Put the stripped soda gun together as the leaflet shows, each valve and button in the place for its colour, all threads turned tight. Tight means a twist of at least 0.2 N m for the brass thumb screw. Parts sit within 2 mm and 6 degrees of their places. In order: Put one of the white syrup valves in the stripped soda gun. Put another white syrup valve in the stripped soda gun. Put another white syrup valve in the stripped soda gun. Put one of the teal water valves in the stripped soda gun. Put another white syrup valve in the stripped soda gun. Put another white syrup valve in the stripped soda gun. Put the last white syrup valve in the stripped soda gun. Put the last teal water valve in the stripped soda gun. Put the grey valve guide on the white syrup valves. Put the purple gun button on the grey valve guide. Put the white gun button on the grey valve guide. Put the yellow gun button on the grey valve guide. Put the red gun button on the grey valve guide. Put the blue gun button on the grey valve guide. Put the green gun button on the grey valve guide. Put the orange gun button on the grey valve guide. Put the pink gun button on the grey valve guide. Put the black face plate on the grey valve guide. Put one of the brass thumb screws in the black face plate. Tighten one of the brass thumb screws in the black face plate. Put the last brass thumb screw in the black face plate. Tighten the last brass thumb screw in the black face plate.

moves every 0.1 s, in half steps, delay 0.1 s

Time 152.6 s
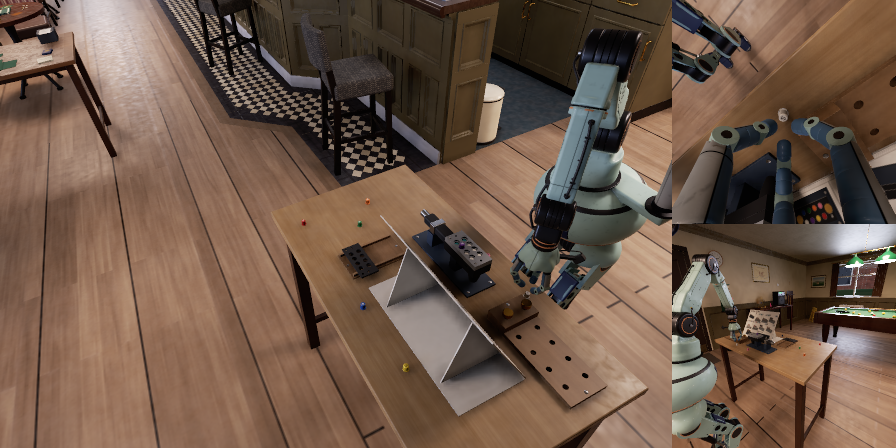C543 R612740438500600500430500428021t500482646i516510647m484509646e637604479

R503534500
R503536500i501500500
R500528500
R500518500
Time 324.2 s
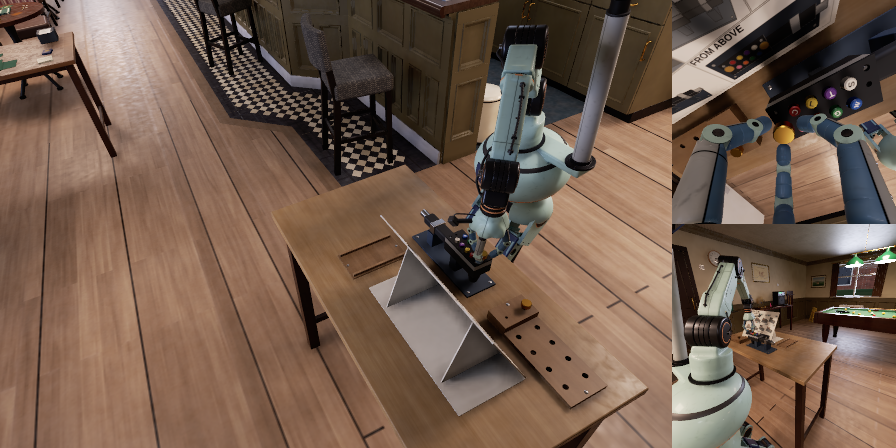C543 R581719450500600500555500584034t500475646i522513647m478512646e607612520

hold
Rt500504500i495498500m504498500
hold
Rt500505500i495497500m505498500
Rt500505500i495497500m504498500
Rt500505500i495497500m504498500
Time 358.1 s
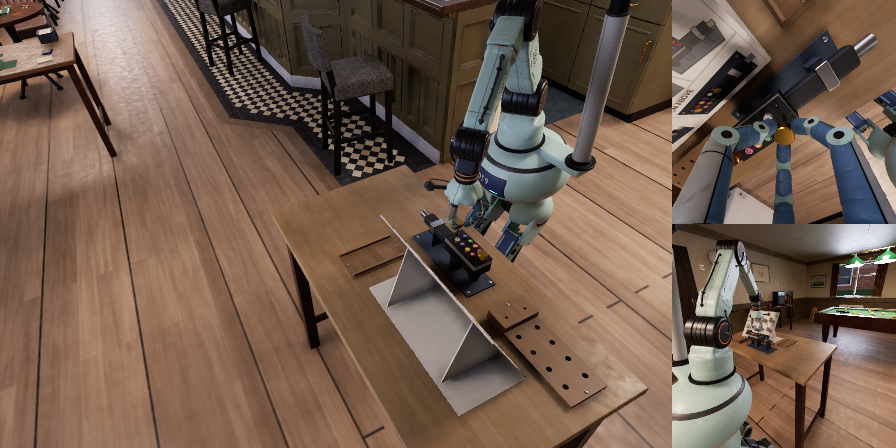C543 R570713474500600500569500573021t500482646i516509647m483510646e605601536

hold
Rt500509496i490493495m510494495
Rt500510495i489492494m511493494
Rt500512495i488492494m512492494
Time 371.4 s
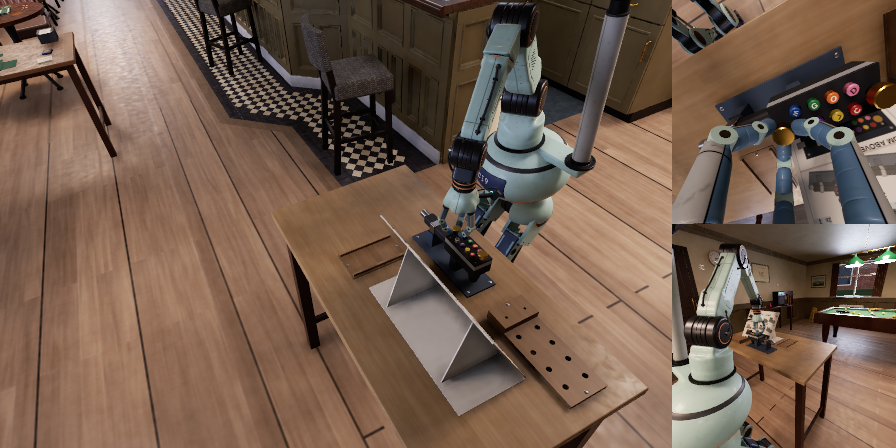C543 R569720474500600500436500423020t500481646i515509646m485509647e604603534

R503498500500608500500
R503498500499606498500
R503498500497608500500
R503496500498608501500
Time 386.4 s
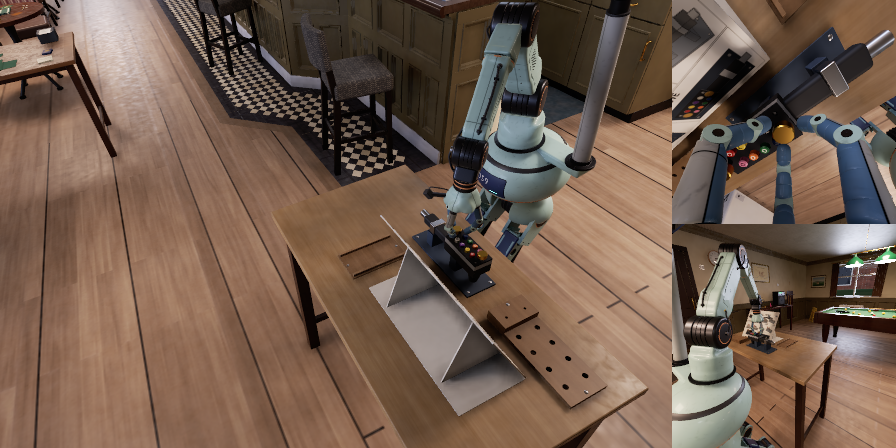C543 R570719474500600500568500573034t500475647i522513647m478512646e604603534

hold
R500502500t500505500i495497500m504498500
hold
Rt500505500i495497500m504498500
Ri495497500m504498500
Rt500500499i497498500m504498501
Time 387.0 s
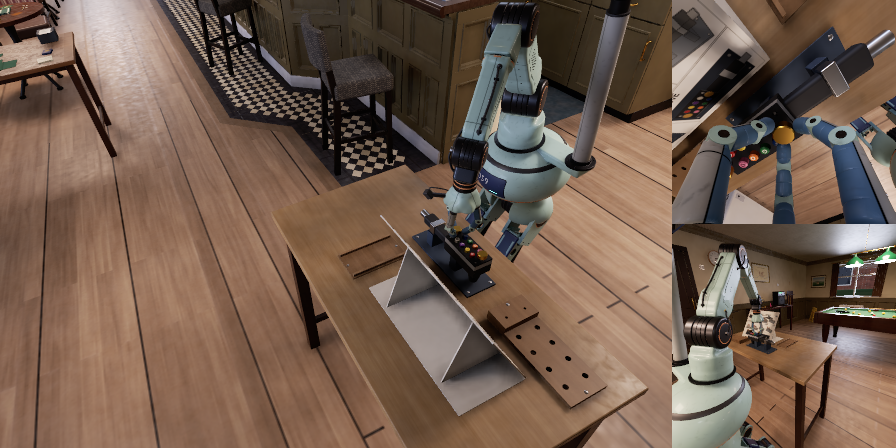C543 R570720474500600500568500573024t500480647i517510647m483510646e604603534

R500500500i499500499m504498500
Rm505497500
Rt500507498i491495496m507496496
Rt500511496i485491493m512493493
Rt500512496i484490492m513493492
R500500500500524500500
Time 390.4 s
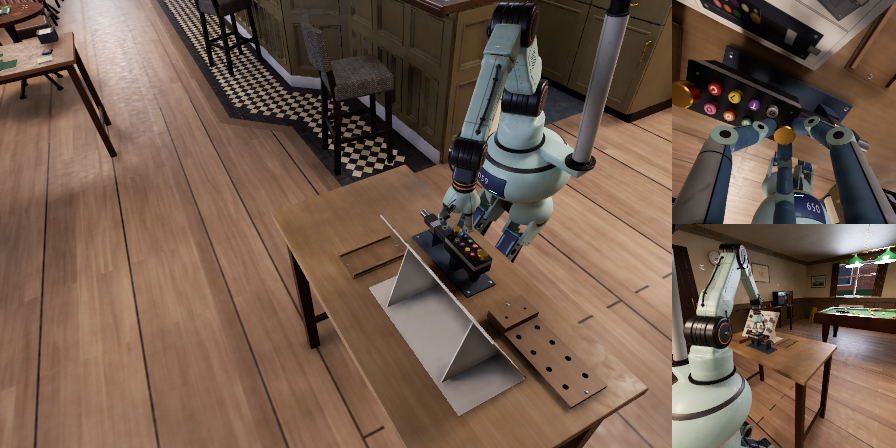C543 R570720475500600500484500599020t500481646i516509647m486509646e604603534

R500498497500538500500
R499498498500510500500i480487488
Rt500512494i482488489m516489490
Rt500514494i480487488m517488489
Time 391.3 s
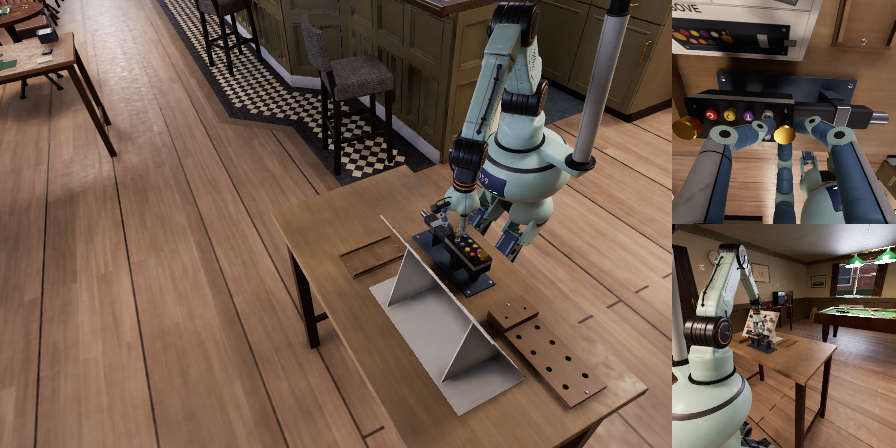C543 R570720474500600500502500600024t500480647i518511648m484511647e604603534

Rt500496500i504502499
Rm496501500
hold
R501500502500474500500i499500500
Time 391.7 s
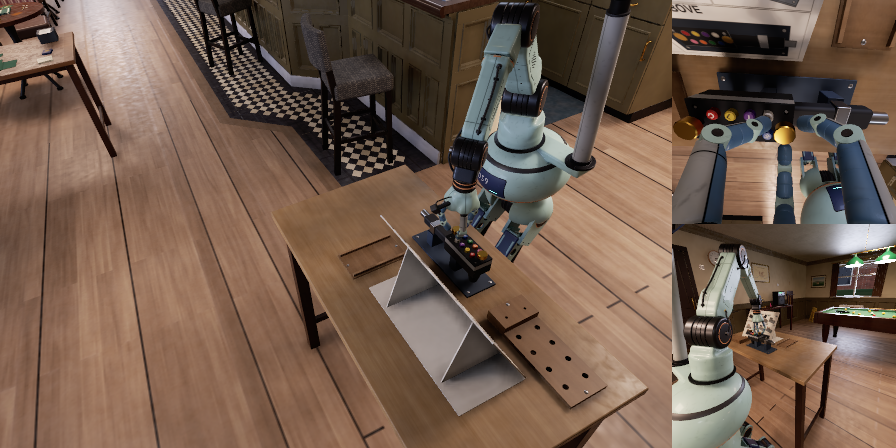C543 R570720474500600500502500600034t500475646i522512647m479513646e604603534

R500500500500430500500
R500500500500400500500
R500500500500390500500
R500500500500390500500
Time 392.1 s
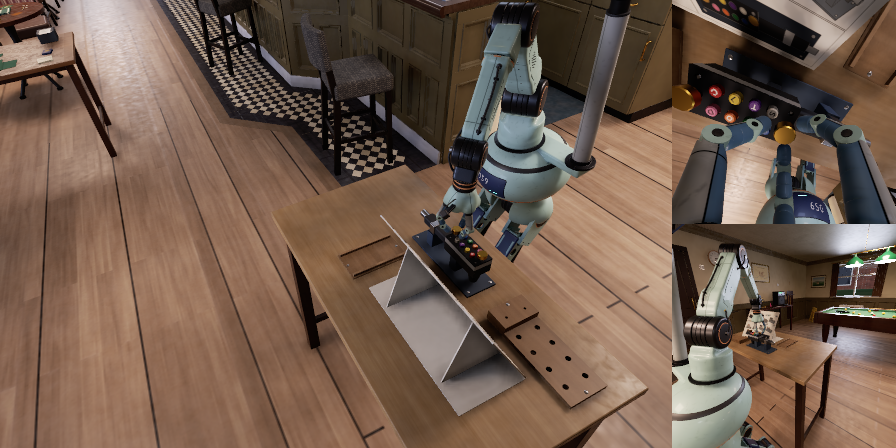C543 R570720474500600500450500586034t500475646i522512647m479512646e604603534

R500500500500390500500
R500500500500390500500
R500500500500388500500
R500500500501388502500
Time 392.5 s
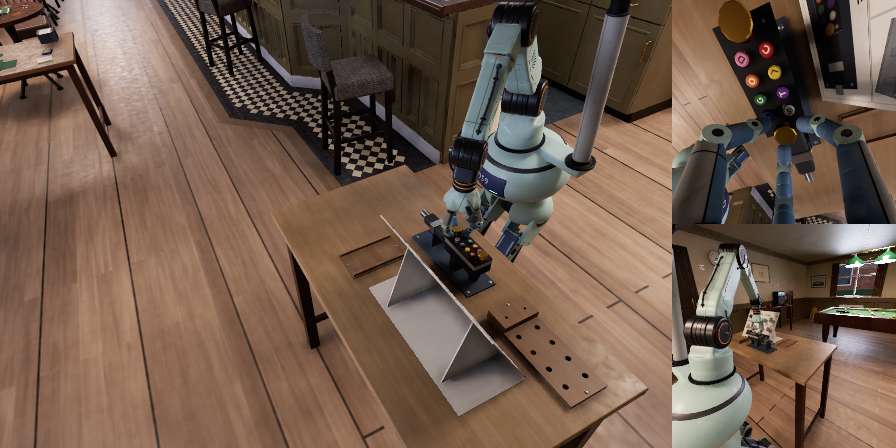C543 R570720474500600500402500521034t500475646i521512647m479512646e604603534

R500500500501388502500
R500500500502388499500
R500500500502388499500
R500500500500390500500
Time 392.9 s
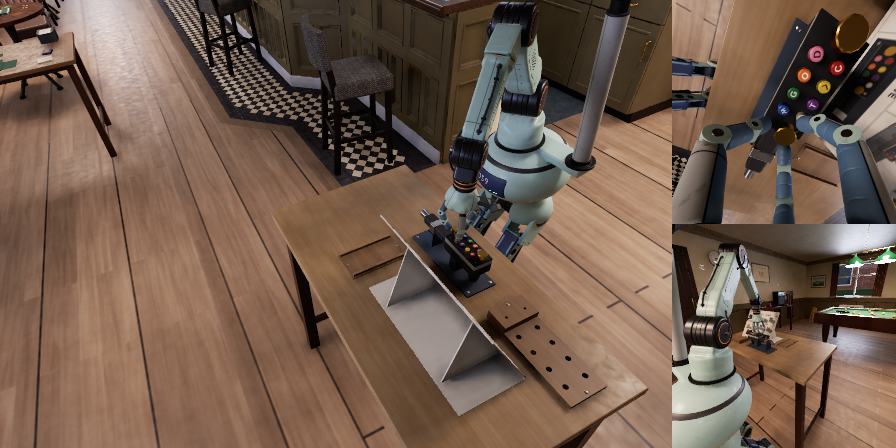C543 R570720475500600500419500442034t500475646i521512647m479512646e604603534

R500500500500390500500
R500500500500388500500
R500500500501390502500
R500500500501388502500
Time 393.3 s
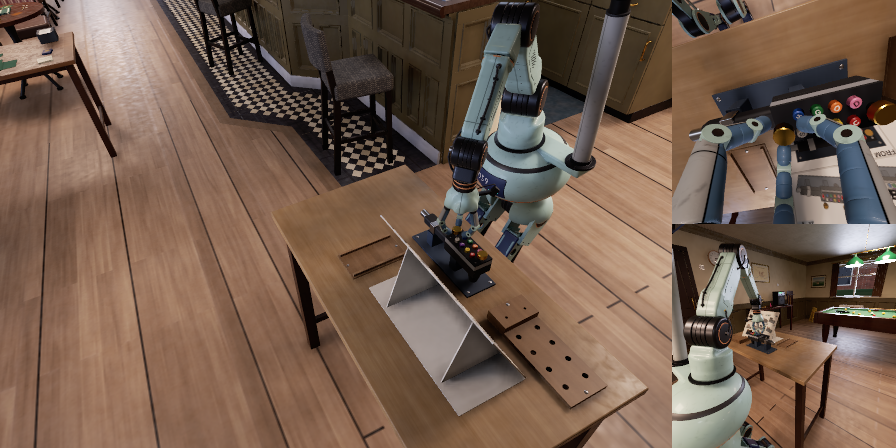C543 R570720475500600500489500401034t500475646i521512647m479512646e604603534

R500500500500390500500
R500500500500388500500
R500500500501388502500
R500500500501388502500
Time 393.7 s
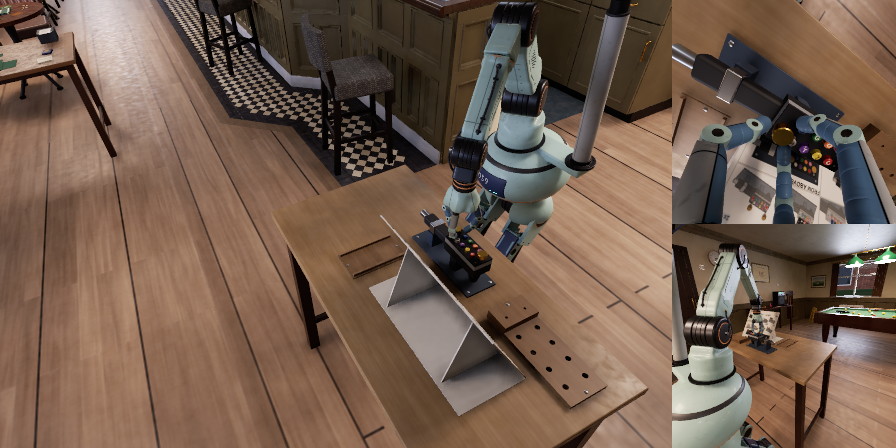C543 R570720475500600500566500424034t500475646i521512647m479512646e604603534

R500500500502390499500
R500500500502388499500
R500500500500388500500
R500500500500388500500
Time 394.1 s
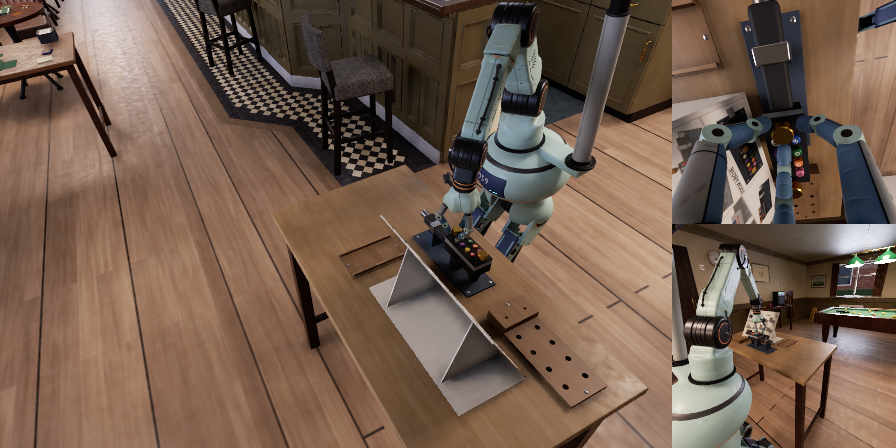C543 R570720474500600500600500498034t500475646i521512647m479512646e604603534

R500500500500390500500
R500500500500406500500
R500502500500434500500
R500502500500462500500
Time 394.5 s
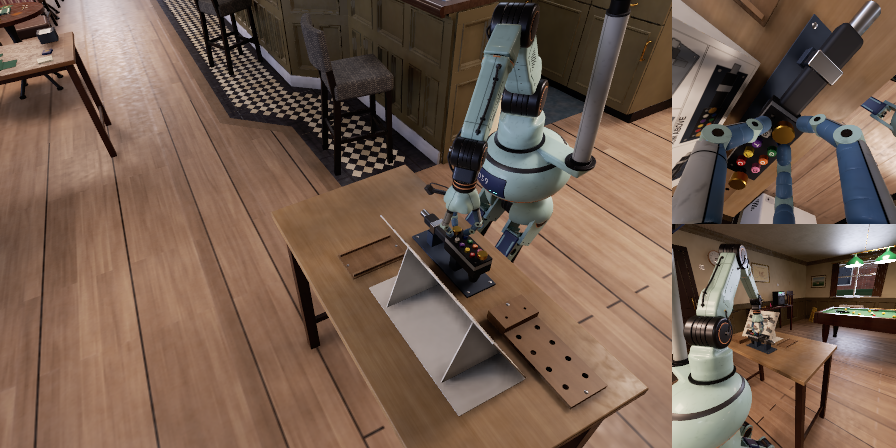C543 R570720474501600500575499566034t500475646i521512647m479512646e604603534

hold
hold
hold
Rt500505500i496497500m504498500
hold
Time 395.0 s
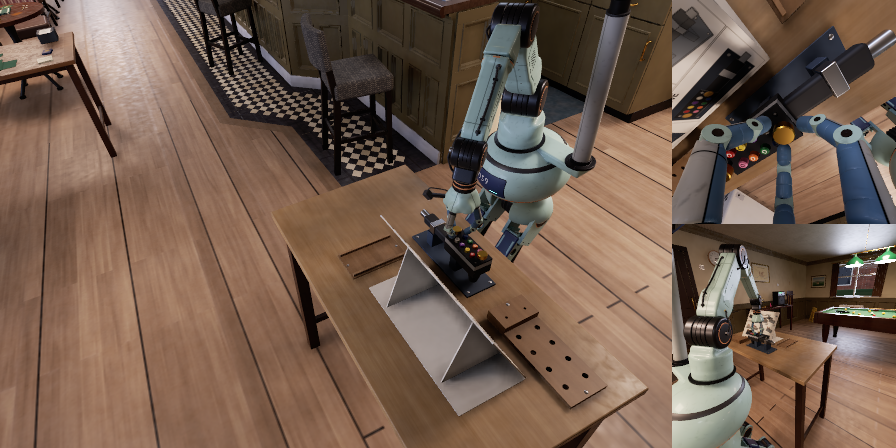C543 R570720474501600500568499573033t500475646i521512647m479512646e603603534

Rt500505500i496497500m504498500
Rt500505500i495498500m504498500
Rt500499500i495498500m504498500
Rt500499500i500500499m504497500
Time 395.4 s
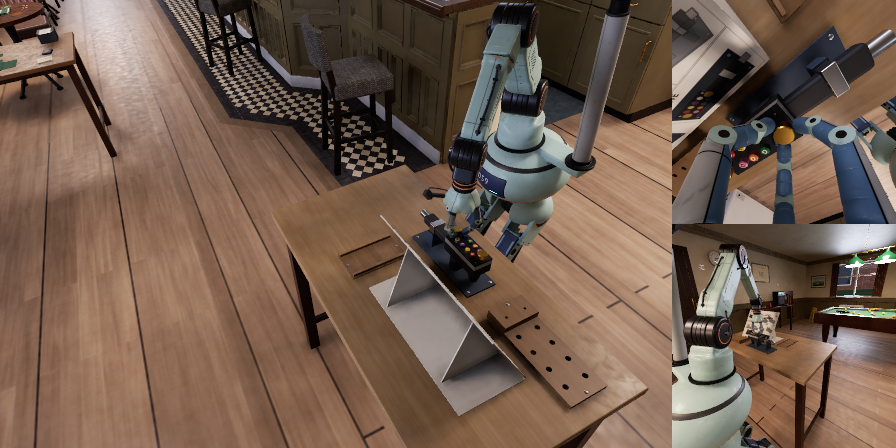C543 R570720474501600500568499573023t500480647i517510647m483510647e603603534

Rt500504499i495497498m503498499
Rt500511496i488493494m510494494
R500500500t500513495i484491492m513492492
hold
R500500500500522500500m512493493
R500500500500564500500
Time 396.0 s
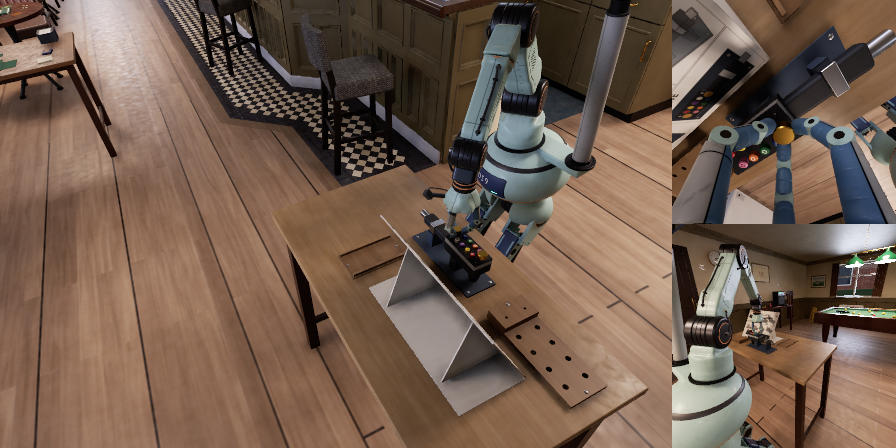C543 R570720474501600500570499572020t500481647i516509647m485509646e603603534

R500498500500596500500
R500498500500606500500t500512495i484491492m513493493
R501500502500608500500t500514493i483490490m515492491
R501500502500606500500t500515493i481489489m517490490
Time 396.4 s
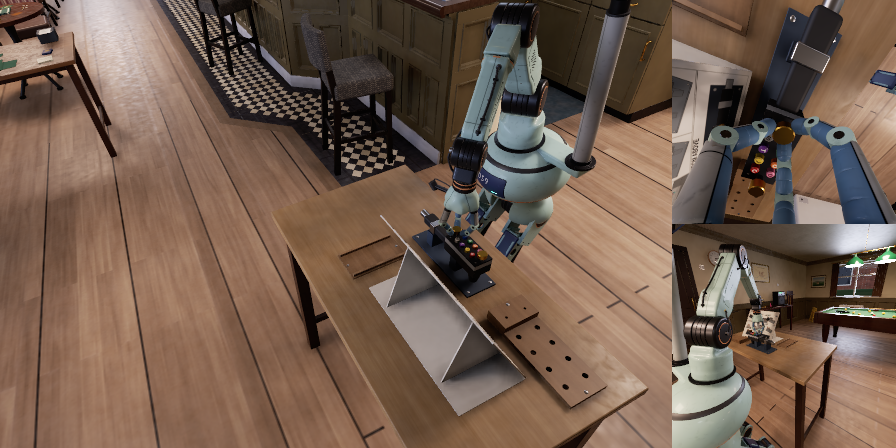C543 R570720474500600500599500511020t500481647i516509647m485509646e604603534

R501498502500604500500t500516492i480489488
R501498502500606500500
R501498502500604500500
R501498502500606500500
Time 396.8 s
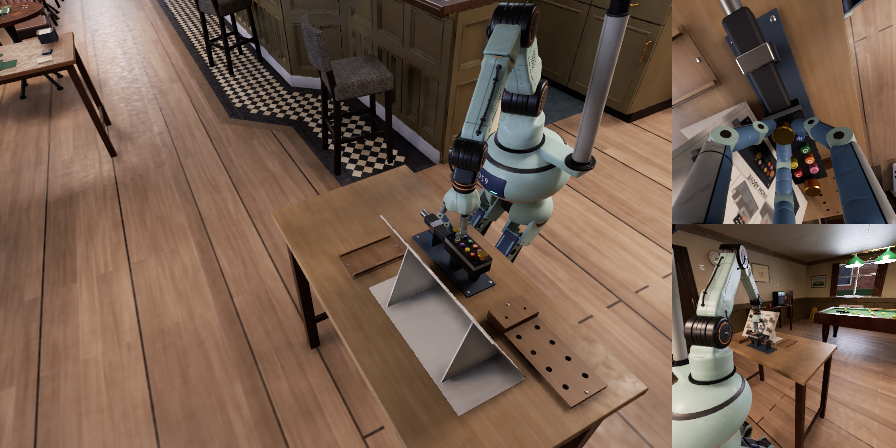C543 R569720474500600500578500437020t500481647i515509646m485508646e604603534

R501498502500606500500
R501498502499606498500
R503498500499606498500
R503498500500606500500
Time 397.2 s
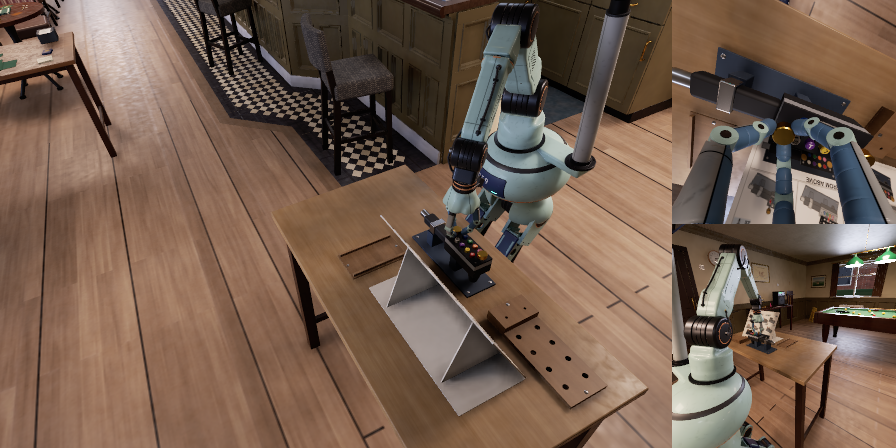C543 R569720474500600500509500400020t500482646i515510646m485509646e603603534

R503498500500606500500m519491489
R503498500500604500500
R503498500500606500500
R503498500498608501500
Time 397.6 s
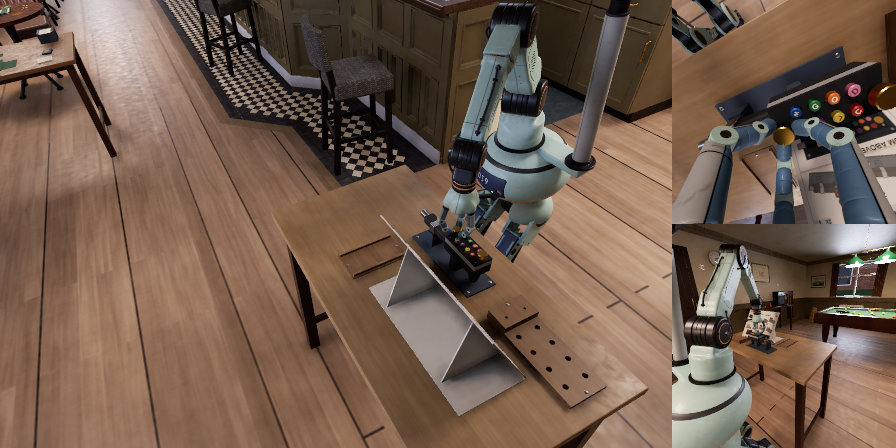C543 R569720474500600501436501423020t500482646i515510646m485509646e603603534

R503498500498606501500
R503498500499604498500
R502498499499608498500
R502498499500606500500
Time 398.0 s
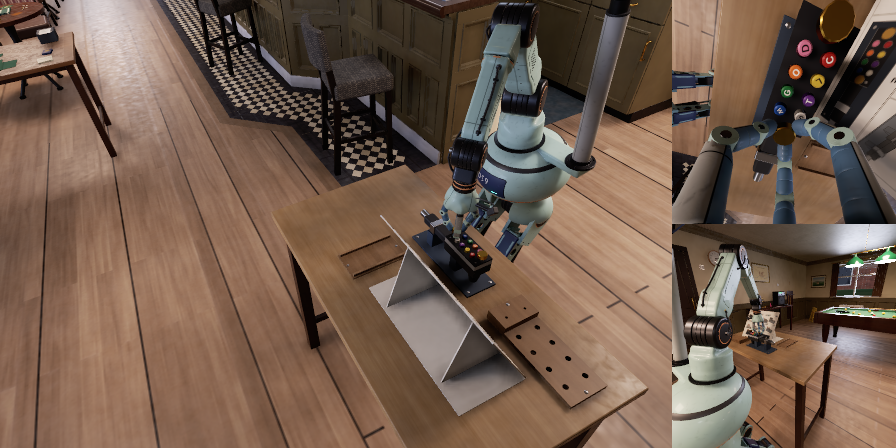C543 R569720475500600500400500491020t500482646i515510647m486510646e603603534

R502498499500608500500
R502498499498608501500
R502498499498606501500
R502498499500606500500
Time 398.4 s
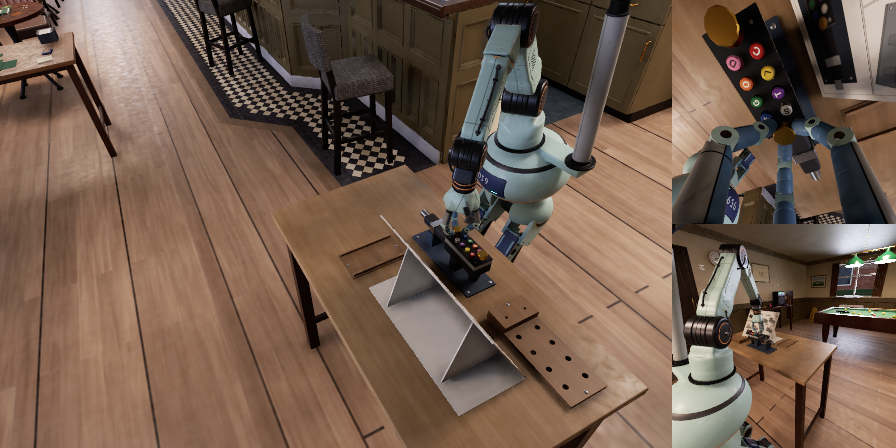C543 R570720475500600500424500565020t500482646i516510647m486510646e604603534

R502498499499606498500m517489490
R502498499497604500500t500512494i482490490m513490492
R500498500500584500500t500514494i480490489m515488491
R500498500500542500500t500512494i481492490m512489492
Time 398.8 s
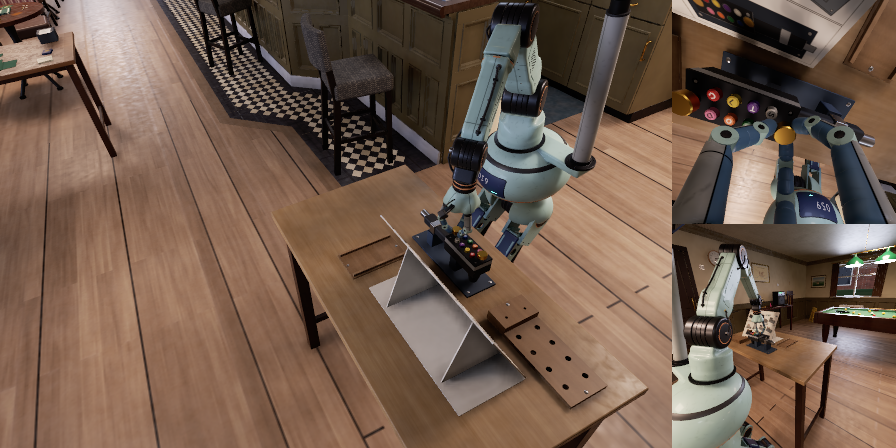C543 R570720474500600500491500600020t500482646i517508647m487511646e604603534

Rt500514494i479493490m512488492
R500498500500502500500t500515493i477492488m514486491
Ri476492487
Ri476493487m513486490
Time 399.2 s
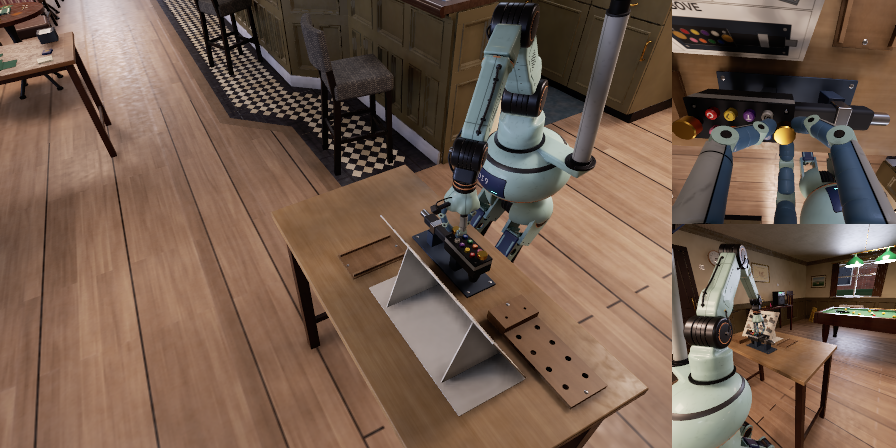C543 R570720474500600500501500600020t500482646i517508647m487511646e604603534

Rt500508497i487496495m507492496
Rt500499500i500499500m501500500
Rt500498500i502501500m498501500
Rt500496500i503502500m497502500
Rt500494499i504504499m494502499
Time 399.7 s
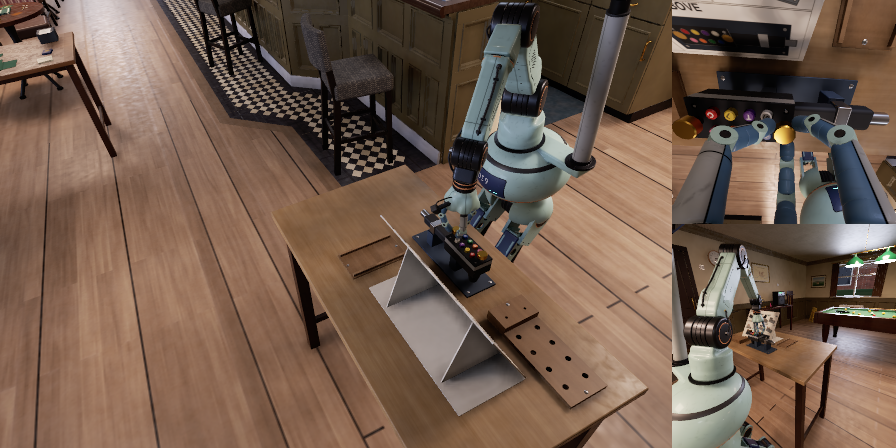C543 R570720474500600500501500600024t500480647i520508647m486513647e604603534

Rt500494500i503504499m493501500
Ri501502499m495500500
Rt500500501i500501500
R500500500500480500500t500501500m499499500
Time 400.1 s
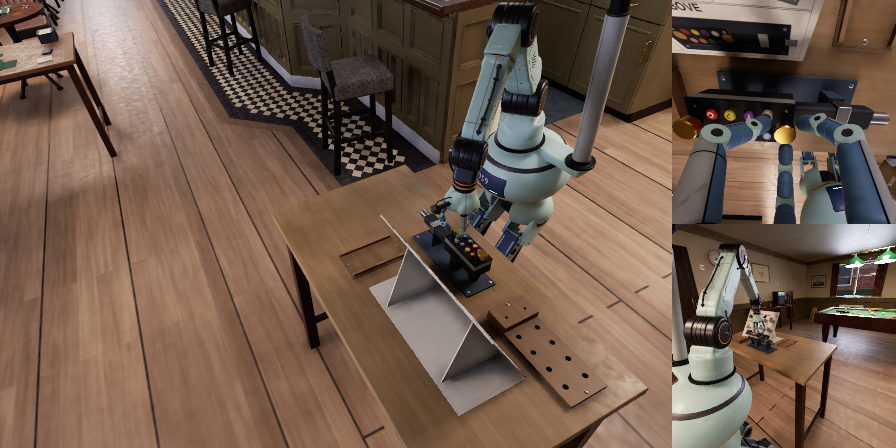C543 R570720474500600500501500600034t500474646i522512646m479514646e604603534

R500500500500442500500
R500500500500416500500
R500500500500408500500
R500500500500408500500
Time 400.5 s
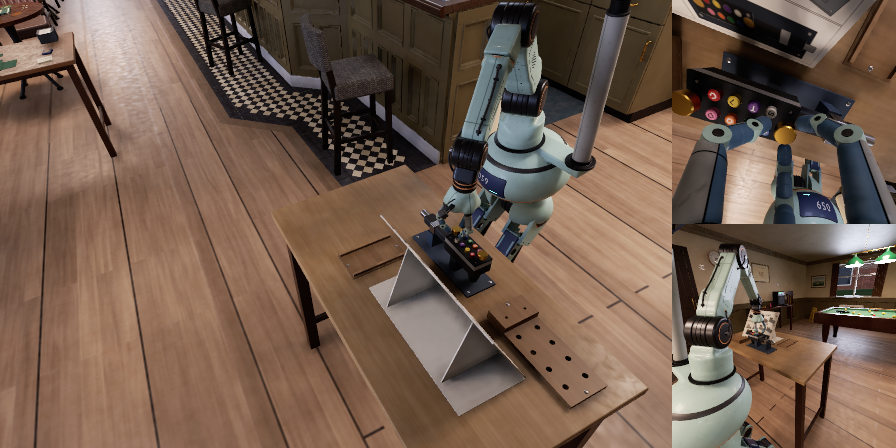C543 R570720474500600500457500590034t500475646i522512646m479513646e604603534

R500500500500406500500
R500500500500420500500
R500500500500440500500
R500500500500466500500
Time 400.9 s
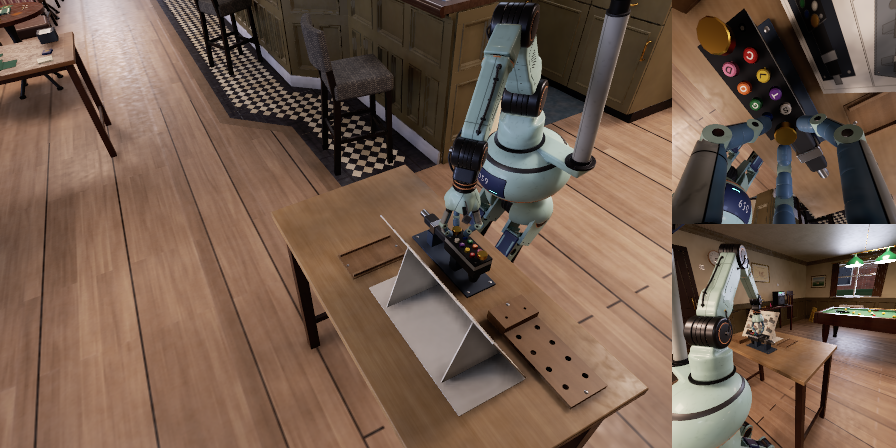C543 R570720474500600500412500548034t500475646i522512646m479513646e604603534

hold
hold
hold
Rt500504500i496498500m503498500
hold
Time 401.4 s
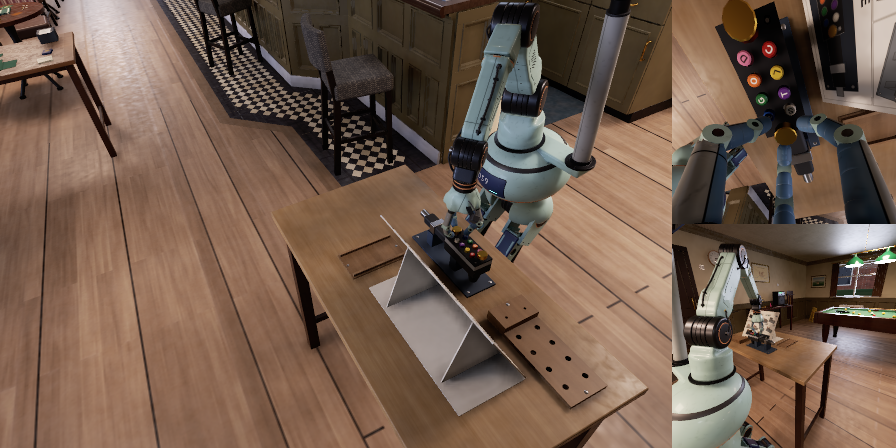C543 R570720474500600500408500539033t500475646i522512646m479513646e604603534

Rt500504500i496498500m503498500
Rt500504500i496498500m504498500
Rt500504500i496498500m504498500
Rt500504500i500501500m504498500
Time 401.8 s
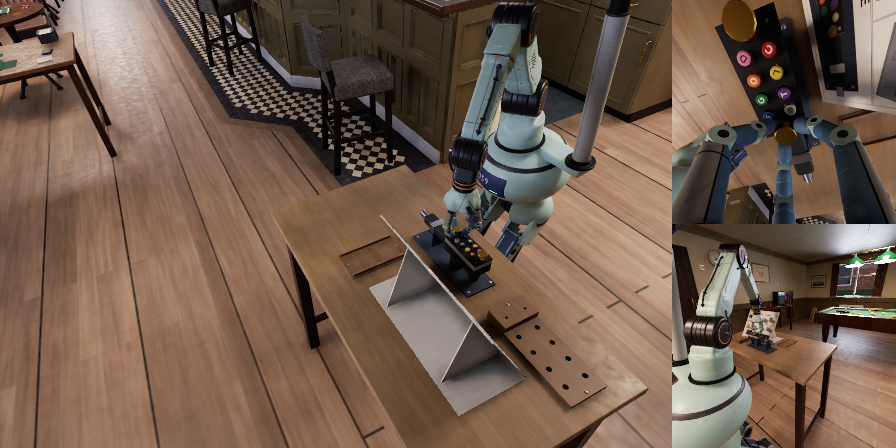C543 R570720474500600500408500539024t500481646i518510647m483510647e604603534

Rt500501500i498499499m501499500
R500502500t500508496i487493494m511493494
Rt500515492i478487488m520488488
Rt500515492i478487487m521488487
R500500500500506500500
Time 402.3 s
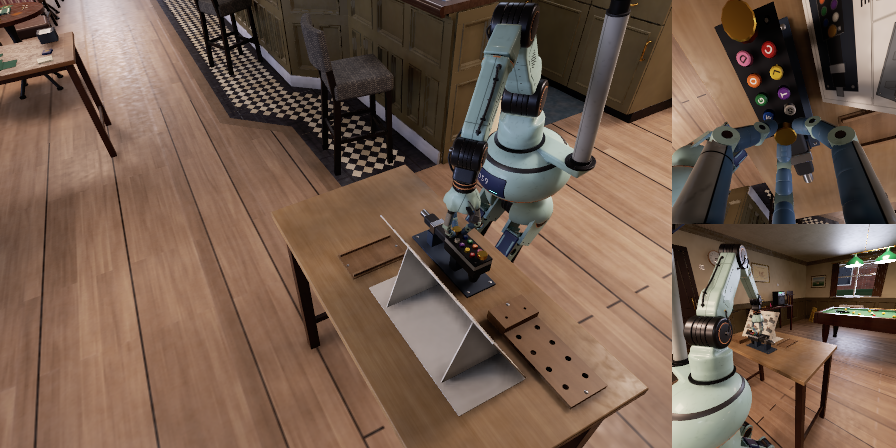C543 R570720474500600500408500539020t500484646i516509646m484509646e604603534

R500500500500516500500t500515492
R500500500500524500500i478488487m521489487
R500500500500528500500t500516492i477489486m521488487
R500500500500528500500t500517491i475489485m522486486
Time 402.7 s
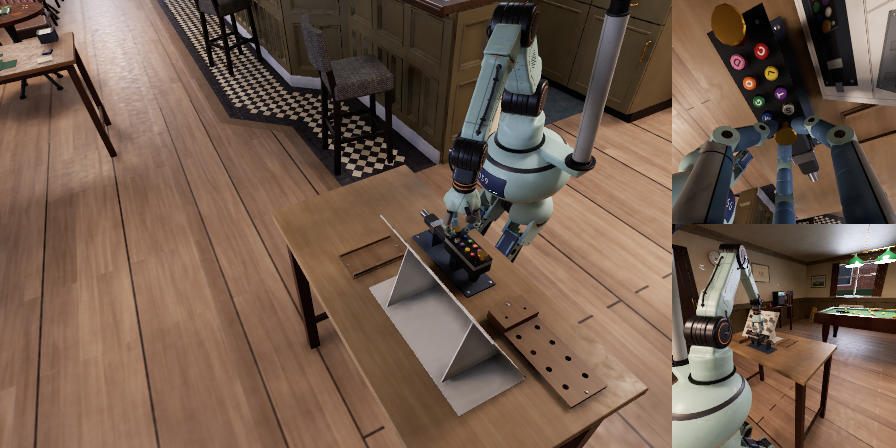C543 R570720474500600500414500551019t500484646i518507646m485510646e604603534

R500500500500528500500t500519489i471488482m523484483
R499500498500528500500t500521488i468488480m524482482
R499498498500528500500i468489480
R499498498500528500500i468490480m523481482
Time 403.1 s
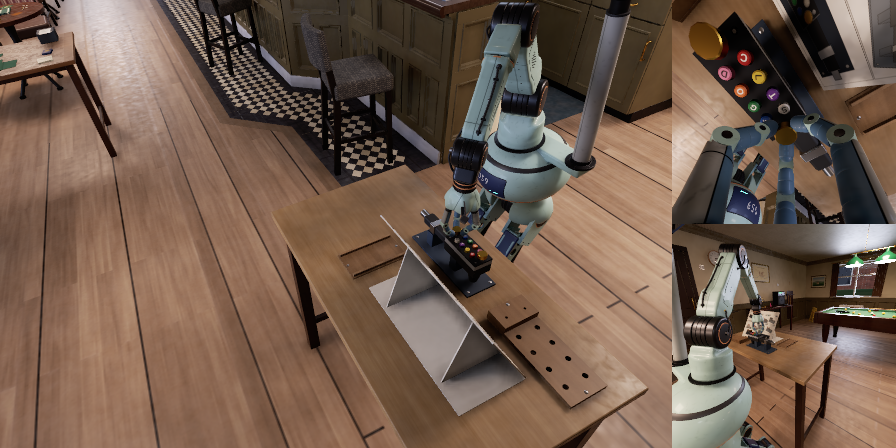C543 R570720475500600500426500567019t500484645i519506646m487511645e604603534

R499500498500530500500
R497498500500530500500
R498498501500530500500i467491480m522480482
R498500501500528500500
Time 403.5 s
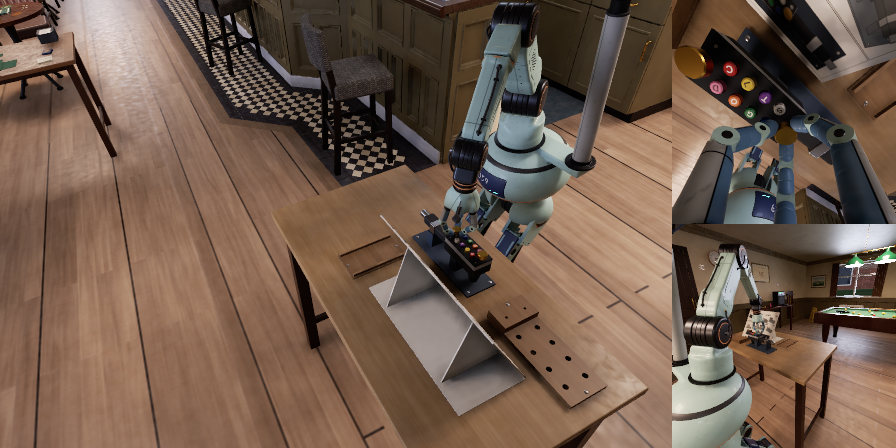C543 R570720474500600500442500581019t500484646i519506646m487511645e604603534

R498498501500528500500
R498498501500530500500i466492480m522479482
R498500501500530500500
R498498501500530500500
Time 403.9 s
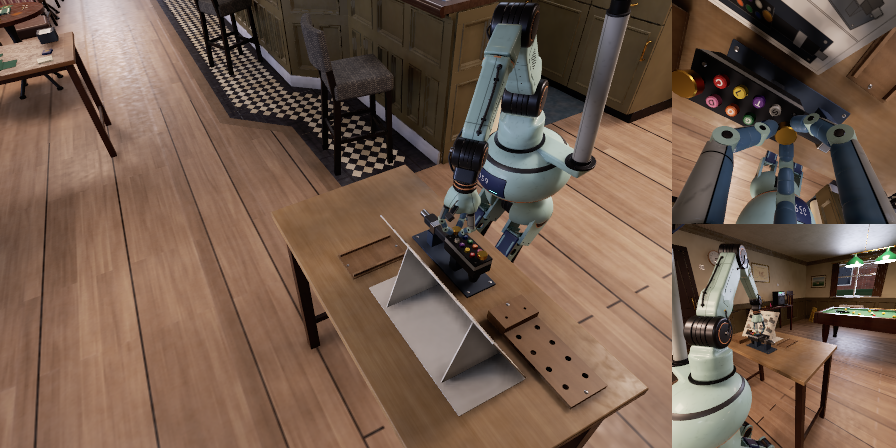C543 R570720474500600500460500591019t500484646i519506646m487511645e604603534

R498498501500530500500t501521488i466493479m521479482
R498498501500528500500
R498498501502530499500t501520488i465494479m521478482
R498498501502530499500
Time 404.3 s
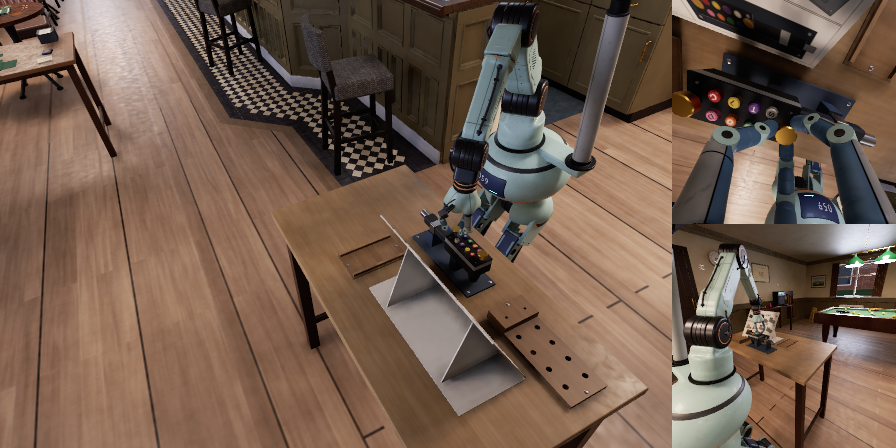C543 R570720474500600500479500598019t500484646i519506646m487511645e604603534

R498498501500530500500
R500498503500530500500t501520488i464495479m520477482
R500498503500530500500
R500498503500530500500t501520488i464497479m519476482
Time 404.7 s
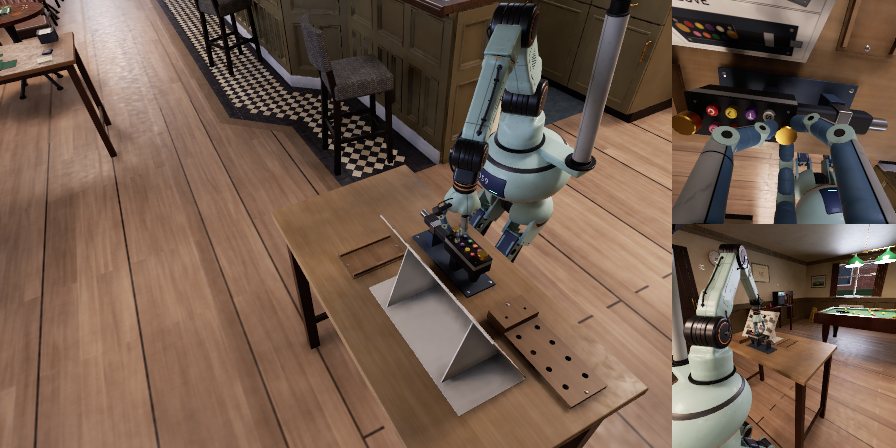C543 R570720474500600500500500600019t500484645i519506646m487511645e604603534

R500498503500530500500t501520488
R500498503500524500500t501520489i463497479m519475482
R500498503500514500500t501520489i463498479
Rt501521489m519474482
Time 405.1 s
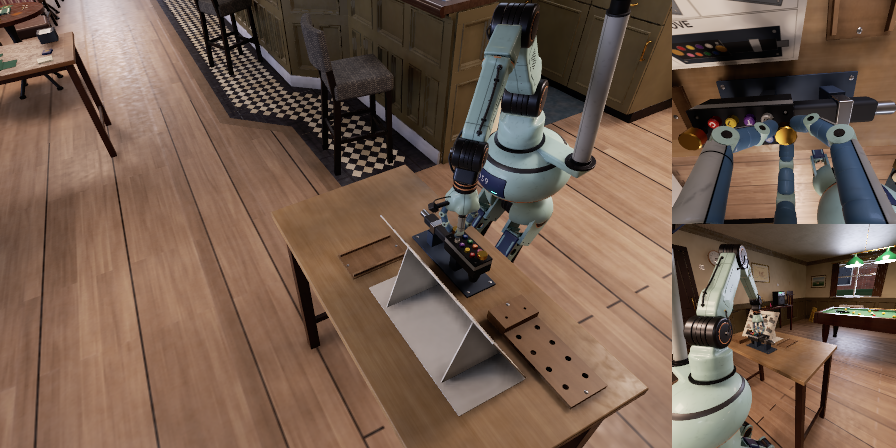C543 R570720474500600500517500599019t500484645i518506646m487512646e604603534

Rt501521488m520473481
Rt501521488i464499479
Rt501521488i463500479
Rt502521489m519472481
Rt501511495i480496491m512486492
Rt500500499i500499500m501500500
Rt500498500i502501500m498501500
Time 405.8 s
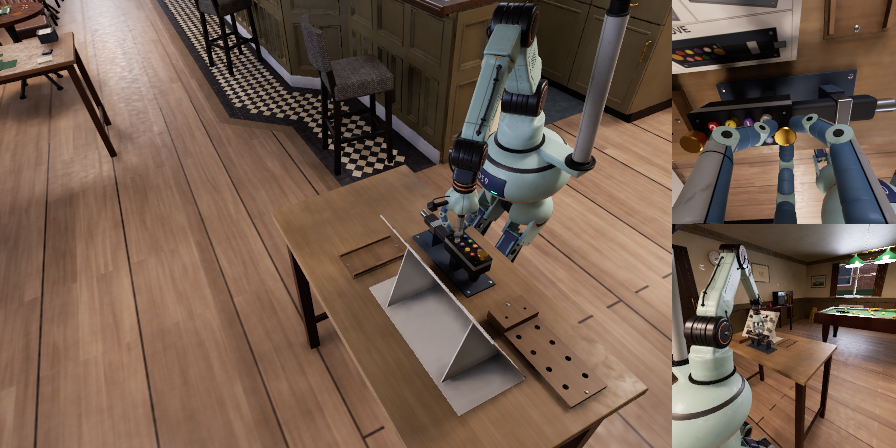C543 R569720474500600500518500598021t500482646i519504646m486512646e604603534

Rt500497500i503503500m496501500
Rt500495500i503506500m494501500
Rt500494500i502506500
Rt500496500i501505500m496500500
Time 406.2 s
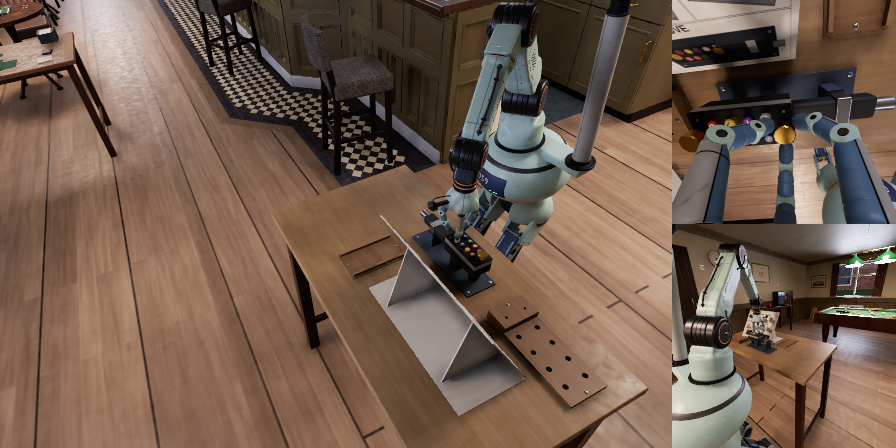C543 R570720474500600500518500598031t500477646i522509647m481514646e604603534

Ri500503500m498499500
hold
hold
R500490500t500487500i510507500m488506500
R500476500t500482500i515509500m484509500
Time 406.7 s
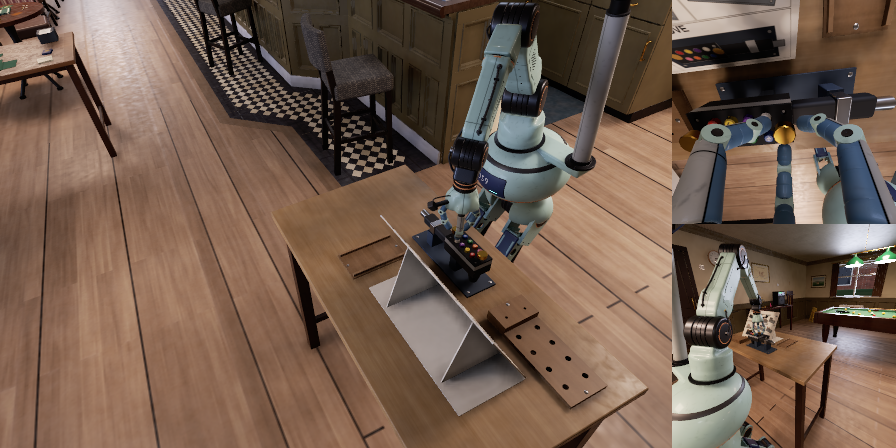C543 R570720474500600500519500598035t500474646i523513647m479513646e604602534

R503458500t500485500
R509444498
R518432494
R529428488
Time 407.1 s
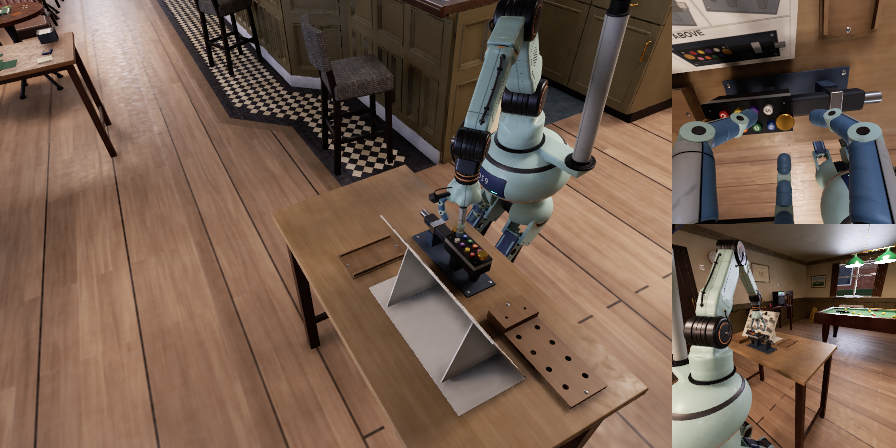C543 R571710474500600500518500598069t500457646i536521647m464521646e608598539

R538432484
R546438481
R544450482
R538460484
